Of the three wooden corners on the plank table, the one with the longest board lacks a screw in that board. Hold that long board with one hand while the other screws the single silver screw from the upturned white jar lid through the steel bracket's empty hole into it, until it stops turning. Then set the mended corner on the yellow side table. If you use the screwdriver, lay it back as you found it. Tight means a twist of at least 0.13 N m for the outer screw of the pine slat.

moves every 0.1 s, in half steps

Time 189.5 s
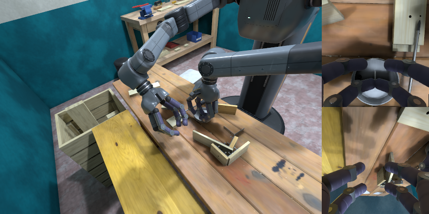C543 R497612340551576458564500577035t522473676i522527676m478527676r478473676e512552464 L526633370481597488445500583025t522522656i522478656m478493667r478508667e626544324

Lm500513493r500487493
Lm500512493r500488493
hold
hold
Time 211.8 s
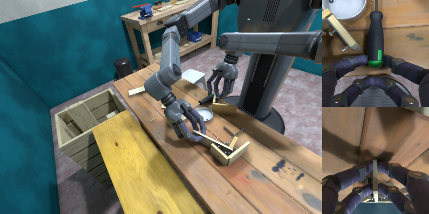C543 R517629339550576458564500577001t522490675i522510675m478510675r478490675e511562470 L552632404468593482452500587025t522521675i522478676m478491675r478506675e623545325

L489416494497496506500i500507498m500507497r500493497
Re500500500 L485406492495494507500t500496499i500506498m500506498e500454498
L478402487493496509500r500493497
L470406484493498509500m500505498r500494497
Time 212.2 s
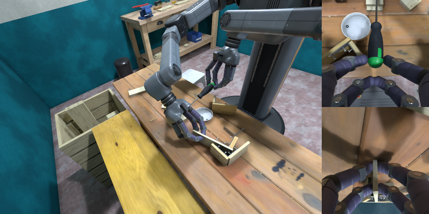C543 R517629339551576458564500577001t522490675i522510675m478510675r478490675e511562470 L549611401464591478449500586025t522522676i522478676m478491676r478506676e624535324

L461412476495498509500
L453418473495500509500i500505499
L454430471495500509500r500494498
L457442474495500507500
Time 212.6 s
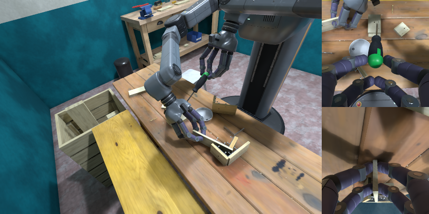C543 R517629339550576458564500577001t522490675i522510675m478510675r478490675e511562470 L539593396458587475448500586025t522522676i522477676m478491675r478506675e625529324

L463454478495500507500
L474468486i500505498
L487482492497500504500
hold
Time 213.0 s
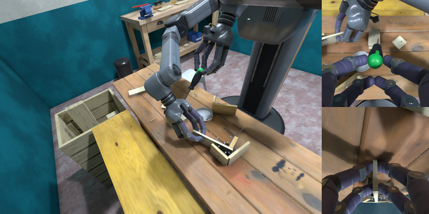C543 R517629340551576458564500577001t522490675i522510675m478510675r478490675e511562470 L533586392455585473448500586023t522521675i522479675m478491676r478506676e625526325

hold
hold
hold
Lt500490497i500513496m500514494r500485493
Lt500482493i500526489m500526486r500473485
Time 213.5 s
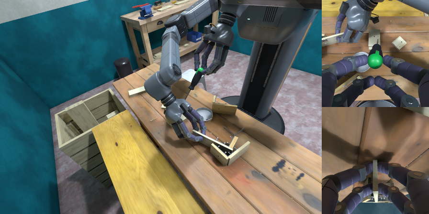C543 R517629340550576458564500577001t522490675i522510675m478510675r478490675e511562470 L533586392455585472448500586022t522520675i522479675m478491675r478506676e625526325

Lt500474488i500536482m500536478r500464476
hold
Lt500475488i500536482m500536478r500464477
hold
R500498502 L502498502
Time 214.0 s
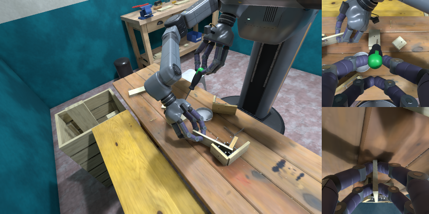C543 R517629340550576458564500577001t522490675i522510675m478510675r478490675e511562470 L533586392455585472448500586019t522519675i522480675m478492675r478504675e625526325

R501492508 L511484508
R499482518502502498500 L524470516
R499468524507508495500 L531462523
R498460526514512490500 L533458523502498500500e503476505
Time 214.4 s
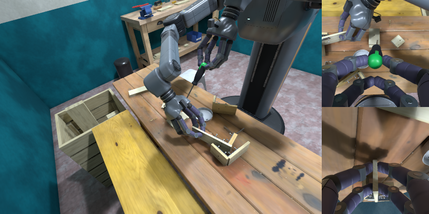C543 R516627342550576459565498576001t522490675i522510675m478510675r478490675e509560474 L537582394454585472448500586019t522519675i522480675m478492675r478504675e626524325

R498456526518516484500 L535452521514486504500
R497454524521520481500 L536446515527470510500
R497452522523522481500e490472511 L538442505540456514500
R497454522523522481500e491470509 L537438497550444515500
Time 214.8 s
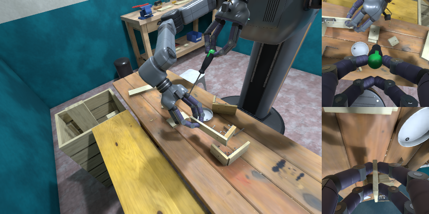C543 R516615348554575463575477562001t522490675i522510675m478510675r478490675e507555478 L545569399454586479432481571019t522519675i522480675m478492675r478504675e633522323

R499454520523520483500 L537438485555440514500
R501458520523520483500 L536438475555438514500
R499466520521520481500 L538438461555438512500
R499478522521520481500 L537442451555438508500
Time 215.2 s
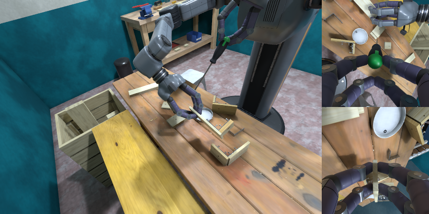C543 R516607352558574466579460546001t522490675i522510675m478510675r478490675e505551480 L553556395451587492415455526019t522519675i522480675m478492675r478504675e652525320

R499488520523520483500 L533448438556438506500
R501496520523520483500 L531452428556438504500
R501500520521520481500e497496510 L530456417554438502500
R501500520521520481500e497494510 L529458413555438500500
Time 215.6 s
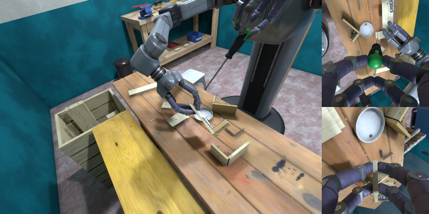C543 R516605357562572469578443525001t522490675i522510675m478510675r478490675e504550482 L560545381448585505419453464019t522519675i522480675m478492675r478504675e677530322

R499498518523522483500 L527460413555438498500
R501498518523522483500 L523466408553438496500
R502498516521520481500 L513476399553438494500
R500498514521520481500 L501488393554438492500
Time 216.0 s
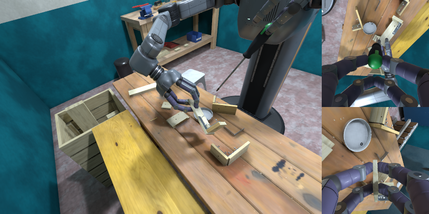C543 R517604362567567470570429499001t522490675i522510675m478510675r478490675e504549485 L565536358445582516454486412019t522519675i522480675m478492675r478504675e693533328

R498496514521520483500 L492500390552438489500
R498496514521520483500 L486508389552438487500
R500496514523520483500e497492506 L479514392553438485500
R498498512523520483500 L472524397551438483500
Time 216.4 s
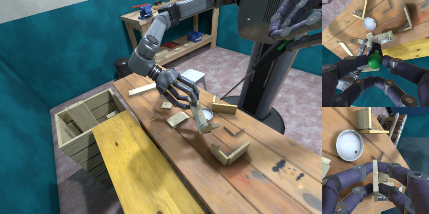C543 R517604365571563470558423475001t522490675i522510675m478510675r478490675e503549487 L562537333444579523500529404019t522519675i522480675m478492675r478504675e693534328

R497510510519520483500 L466542414549438481500
R499526508516516486500 L463558436549438481500
R499536506509508491500 L462564454550438477500
R500538502e503512494 L467562465550438475500e475502490
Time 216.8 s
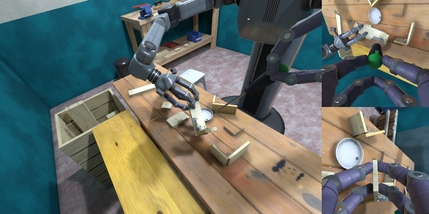C543 R516608366574560469547421460001t522490675i522510675m478510675r478490675e503551487 L555549318445578528548558434019t522519675i522480675m478492675r478504675e686536325

R500532500 L471564478550440473500
R500522500 L478558487548442473500
R500512500 L482552495540452475500
R500504500500502502500 L486538498529464482500
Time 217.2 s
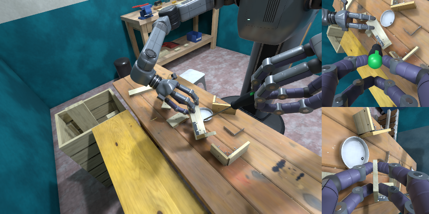C543 R516614366574559469546421460001t522490675i522510675m478510675r478490675e504553486 L549562314448578534579559484019t522519675i522480675m478492675r478504675e681537323

L487526504514482490500
L491518509502494498500
L493514509
L493512507
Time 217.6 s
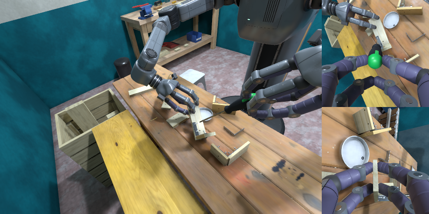C543 R516614366573560468547422459001t522490675i522510675m478510675r478490675e504553487 L547567315448579534582556494019t522519675i522480675m478492675r478504675e680538323

hold
hold
hold
hold
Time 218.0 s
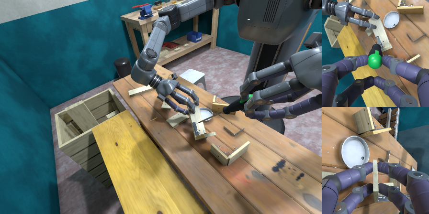C543 R516614366573560468547422459001t522490675i522510675m478510675r478490675e504553487 L546568316448579534582557494019t522519675i522480675m478492675r478504675e680538323

hold
Re502494500 L497504504e498490498
L495508505502502498500e496490499
L495508505
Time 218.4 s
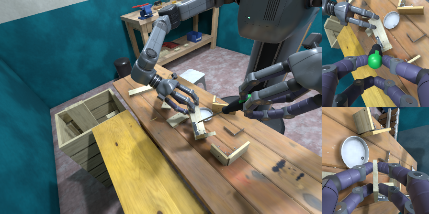C543 R516614366573560468547422459001t522490675i522510675m478510675r478490675e504552487 L545569316449579535582556494019t522519675i522480675m478492675r478504675e679536323

L497508504
L498502502
hold
hold
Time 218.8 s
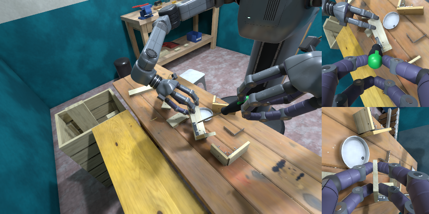C543 R516614366573560468547422459001t522490675i522510675m478510675r478490675e504552487 L545570317449579535583556494019t522519675i522480675m478492675r478504675e679537323

hold
L498498500
hold
L498502500
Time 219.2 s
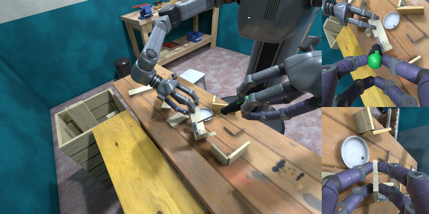C543 R516614366573560468547422459001t522490675i522510675m478510675r478490675e504552487 L545570316449579535583556494019t522519675i522480675m478492675r478504675e679537322

L498504502
L495506503
L495506503
hold
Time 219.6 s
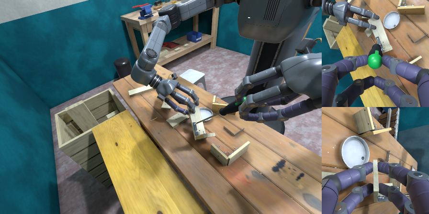C543 R516614366573560468547422459001t522490675i522510675m478510675r478490675e504552487 L544571317449579535583556494019t522519675i522480675m478492675r478504675e678537322

hold
hold
L495508505
L491514509497504504500
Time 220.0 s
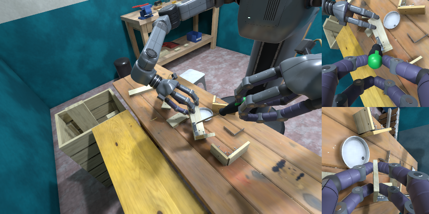C543 R516614366573560469547422459001t522490675i522511675m478510675r478489675e504552487 L544572317449579535583556494019t522518675i522480675m478492675r478504675e678537322

L488508510482532516500
Rm500467480r500537479 L486500510463560531500
L484498510456572538500
L486498510454576540500
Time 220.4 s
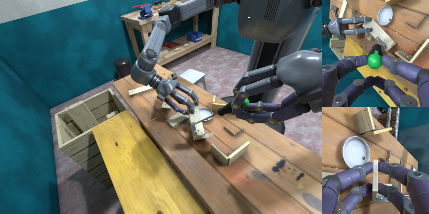C543 R516614367573560468546422458001t522490675i522511675m478508675r478488675e504552487 L541571318447576538560565453019t523518675i522480675m478492675r478504675e677538322

L488496514452578540500
L491498517452580540500
L493498519454580542500
L495498520454578542500
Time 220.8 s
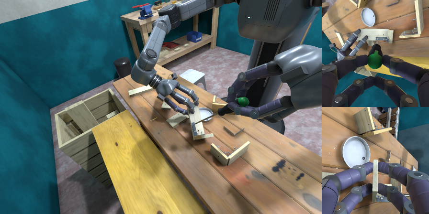C543 R516614367573560468546422458001t522490675i522511675m478508675r478488675e504552487 L540569321448574542508553416019t523518675i522480675m478492675r478504675e674540321

L499500520454578542500
L503502521454578542500i501536482e494498497
L505504519454578542500
L507504519454578542500i501536482
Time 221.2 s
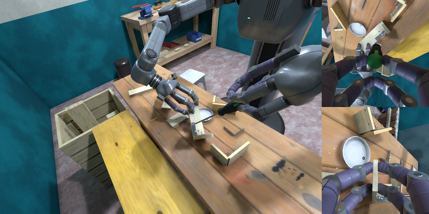C543 R516614367573560468546422458001t522490675i522511675m478508675r478488675e504552487 L541568325451574547439509422019t523518675i522480675m478492675r478504675e674540321

L510508518454580540500i501536482
L510510514454580540500i501536482
L510512512454580542500i501536482
L513514510451582543500i501536482
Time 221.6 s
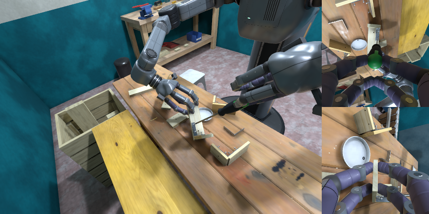C543 R516614366573560468546422458001t522490675i522511675m478508675r478488675e504552487 L543568327456576547411470466019t523518675i522480675m478492675r478504675e673541321

L513514506452582541500i501536482
Ri500463477m500469481r500538478 L514516504454582540500i502536482
L510518501456582540500i502536482
L508518497454580540500i502536482e506494501
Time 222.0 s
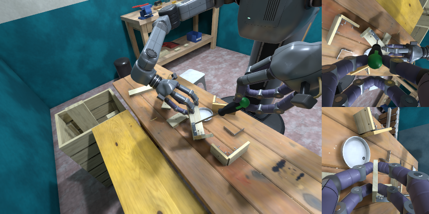C543 R516614367573560468546422458001t522490675i522511675m478508675r478488675e504552487 L547571327460580544431442543019t523518675i522480675m478492675r478504675e674542322

L509518495454580540500i502536482e506494501
L505516493454580540500t499476489i502536482
L501518490454580540500i502536482
L499516490454580540500i502536482
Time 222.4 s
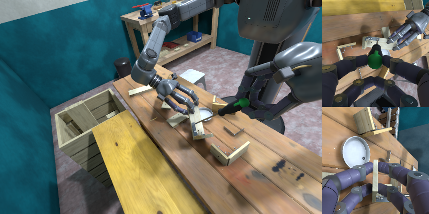C543 R516614367573560468546422458001t522490675i522511675m478508675r478488675e504552487 L549573324459583539489453588019t522518675i522480675m478492675r478504675e677541322

L497514490454580540500i502536482
L494514489454580538500i502536482
L492510489454578538500i502536482
L491510491463564531500i502536482
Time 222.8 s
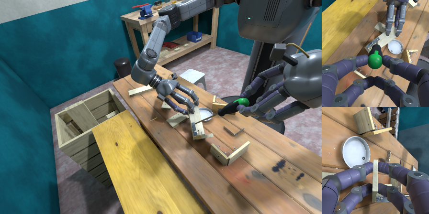C543 R516614367573560468546422458001t522490675i522511675m478508675r478488675e504552487 L548574321456583536545486588019t522518675i522480675m478492675r478504675e678542322

L494508497480534515500i502536482
L496508501493512503500i502536482
Li502536481
Li502536482
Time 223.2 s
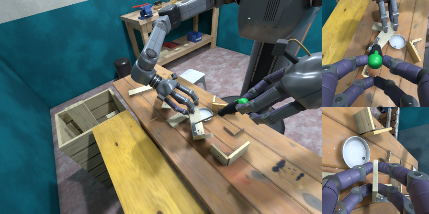C543 R516614367573560468546422458001t522490675i522511675m478508675r478488675e504552487 L547574320455582535564502577019t522518675i522480675m478492675r478504675e677542322

L499504504i502536482
L504498501i502536482
L508492499505488493500i502536482
L509494505523460479500i502536482
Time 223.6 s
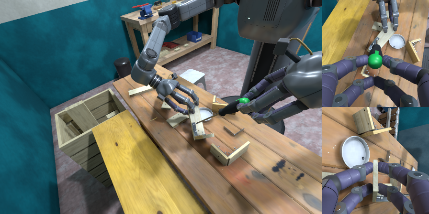C543 R516614366573560468546422458001t522490675i522510675m478509675r478488675e504552487 L548574320456583535561499579019t522518675i522480675m478492675r478504675e678542322

Rt499524487r500538477 L508496511537436467500i502536482
L506494515544426462500i502536482
L504492517546424460500i502536482e492492497
L500492516546424460500i502536482e490490497
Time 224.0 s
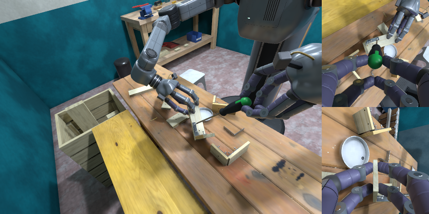C543 R516614366573560468547422459001t522490675i522510675m478509675r478489675e504552487 L550572323459583539508461592019t522518675i522480675m478492675r478504675e677541322

L496490516544422460500i502536482
L496490514546422460500i502536482
L492490511546424460500i502536482
L491490509546424460500i502536482
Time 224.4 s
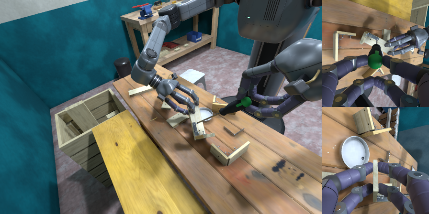C543 R516614366573560469547422459001t522490675i522510675m478509675r478489675e504552487 L549570326460581544445441559019t522518675i522480675m478492675r478504675e675541322

L489488508546422460500i502536482
L487488506546422460500i502536482
L486490502546424460500i502536482
L484492498544424460500i502536482
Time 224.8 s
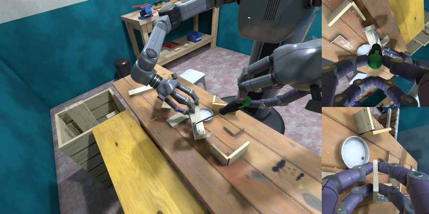C543 R516614366573560468547422459001t522490675i522510675m478509675r478489675e504552487 L546568327458577547411455494019t522518675i522480675m478492675r478504675e674541321

L485494494544422460500i502536482
L487496492546422460500i502536482
L487496490546422460500i502536482e504494501
L490498488546422460500i502536482e506490501
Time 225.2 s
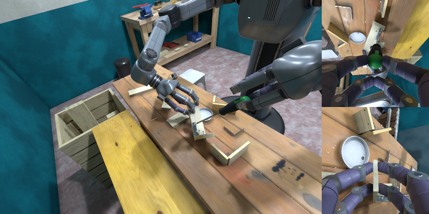C543 R516614366573560468547422459001t522490675i522510675m478509675r478489675e504552487 L543567325454575548421489440019t522518675i522480675m478492675r478504675e673540321

L490500486544422460500i502536482
L494504487544424460500i502536482
L496504487546424462500i502536482
L498506486546422462500i502536482
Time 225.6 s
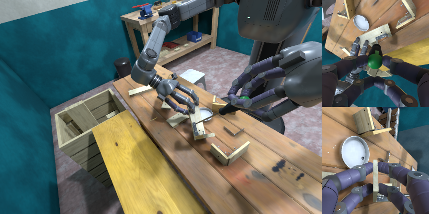C543 R516614366573560468547422459001t522490675i522510675m478509675r478489675e504552487 L541567322449574544471534410019t522518675i522480675m478492675r478504675e675539321

L502508486546422460500i502536482
L504508486546424460500i502536482
L506508489544424460500i502536482
L507510491544422460500i502536482
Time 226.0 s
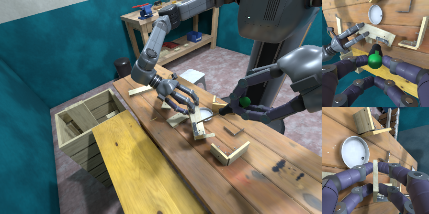C543 R516614366573560468547422459001t522490675i522510675m478509675r478489675e504552487 L541569318447576539544563436019t522518675i522480675m478492675r478504675e676539322

L511510494546424460500i502536482
L513510496544426462500i502536482
L510506497533442470500i502536482
L506502499516472486500i502536482
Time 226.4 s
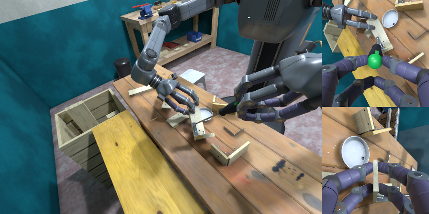C543 R516614366573560469547422459001t522490675i522510675m478509675r478489675e504552487 L543571317449578535580558486019t522518675i522480675m478492675r478504675e678538322

Li502536482
Li501536482
Li501536482
L495504503i501536482
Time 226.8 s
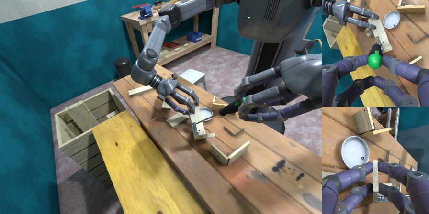C543 R516614366573560468547422459001t522490675i522510675m478509675r478489675e504552487 L544572317449579535583556494019t522518675i522480675m478492675r478504675e678538322

L491512509i501536482
L488514510491518509500i501536482e496498497
L486506510472548524500i501536482
L485500508459568534500i501536482
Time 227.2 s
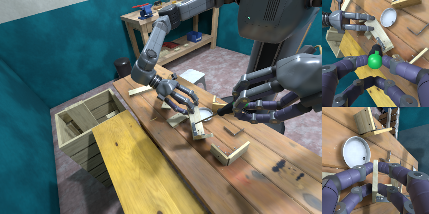C543 R516615367573560468546422458001t522490675i522511675m478508675r478488675e504552487 L542572318448577537570563467019t522518675i522480675m478492675r478504675e677538322

R505494497496498499500 L484498510454576540500i501536482
L486500514454578540500i501536482
L489498519454578540500i501536482
L491498519454578542500i501536482
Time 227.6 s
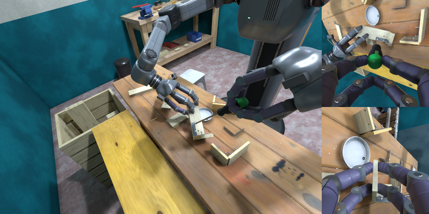C543 R516615367573560468546422458001t522490675i522511675m478508675r478488675e504552487 L540570320448575541524559423019t522518675i522480675m478492675r478504675e675539322

L493500519454578542500i501536482
L497502522452578541500i501536482
Rt500524487m500470482 L501504522452580541500i501536482e498500500
L503504521454580542500i501536482
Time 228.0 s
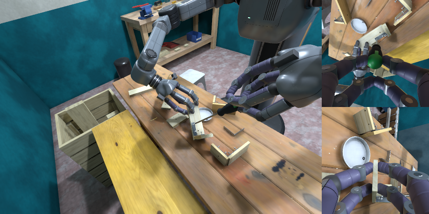C543 R516614367573560468546422458001t522490675i522511675m478508675r478488675e504552487 L540568324450574545459525412019t522518675i522480675m478492675r478504675e674540321

L503506521456578542500i501536482
L507510519454578540500i501536482
L510510518454580540500i501536482
L512512516454582542500i501536482
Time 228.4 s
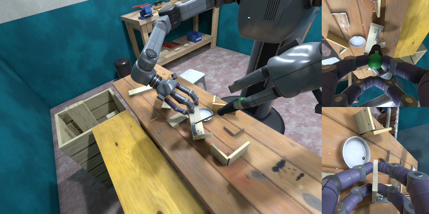C543 R516614367573560468546422458001t522490675i522511675m478508675r478488675e504552487 L543568327455576547413474458019t522518675i522480675m478492675r478504675e673541321

L512514512454582542500i501536482
L513516508454582542500i501536482
L511518506454582542500i501536482
L512518504454580540500i501536482e504498501
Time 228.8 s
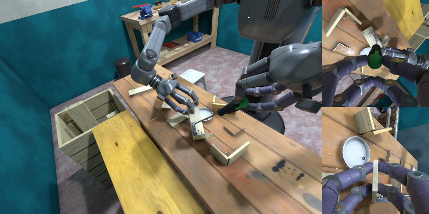C543 R516614367573560468546422458001t522490675i522511675m478508675r478487675e504552487 L546570327459579545422444527019t522518675i522480675m478492675r478504675e674542321

L510520499454580540500i501536482e504498501
L508520497456582540500i501536482e502502500
L505520495456580538500i501536482
L503518492454580538500i501536482
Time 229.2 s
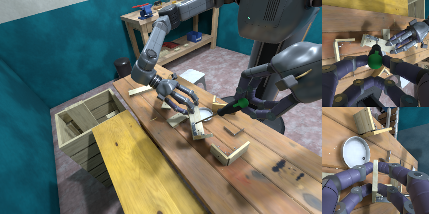C543 R516615367573560468546422458001t522490675i522511675m478508675r478488675e504552487 L548573325460582541473447580019t522518675i522480675m478492675r478504675e676541322

L501518490454580540500i501536482
L497518490454580540500i501536482
L495516489452580538500i501536482
L491514491454578538500i501536482
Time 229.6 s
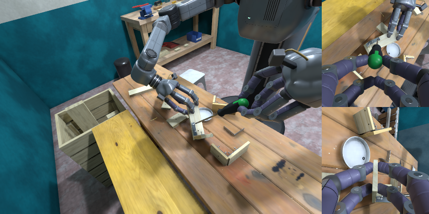C543 R516614367573560468546422458001t522490675i522511675m478508675r478488675e504552487 L548574322457583536538480590019t522518675i522480675m478492675r478504675e677542322

L489512492456576536500i501536482
L493512495470552524500i501536482
L496510501487520508500i501536482
Li501536482
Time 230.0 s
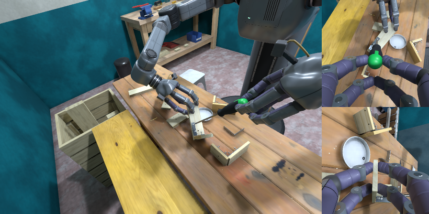C543 R516614367573560468546422458001t522490675i522511675m478508675r478488675e504552487 L547575320455582535564503577019t522518675i522480675m478492675r478504675e678543322

Li501536482
Ri500462476m500471483 L495508503i501536482
L500502500i501536482
L506494499500500498500i501536482
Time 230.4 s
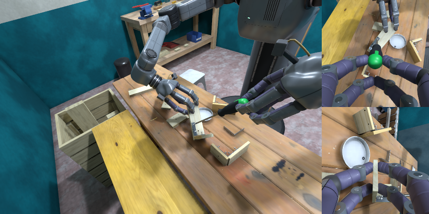C543 R516614366573560468546422458001t522490675i522510675m478508675r478488675e504552487 L548574320455582535564502577019t522518675i522480675m478492675r478504675e678543322

L508492503514476486500i501536482
L509494509533446470500i501536482
Rm500469482r500539476 L506496515542430464500i501536482e494490497
L504494517544424460500i501536482
